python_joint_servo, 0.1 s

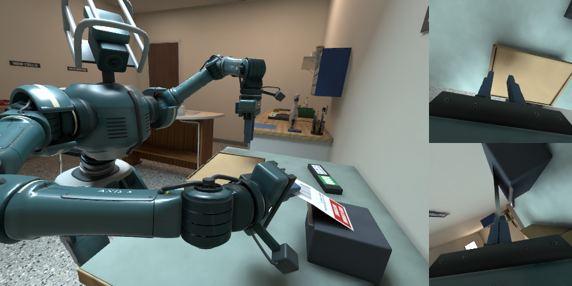R joints 82 40 -84 70 -19 37 25, 654 -98 970, 41 90 -16, -31 -3 -95, 0. L joints 131 24 -123 85 -53 81 52, 497 131 999, 3 0 -100, 8 -100 0, 30. Torso joints 274. Base. Camera 662 -469 1153, -41 87 -28, 90 44 4
right.servo_j([1.423, 0.703, -1.466, 1.219, -0.338, 0.639, 0.443])
right.gripper.move(0.000)
left.servo_j([2.290, 0.422, -2.141, 1.481, -0.927, 1.421, 0.908])
left.gripper.move(0.030)
torso.move(0.274)
base.move(0.000, 0.000, 0.000)

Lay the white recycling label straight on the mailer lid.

right.servo_j([1.492, 0.767, -1.508, 1.362, -0.362, 0.570, 0.539])
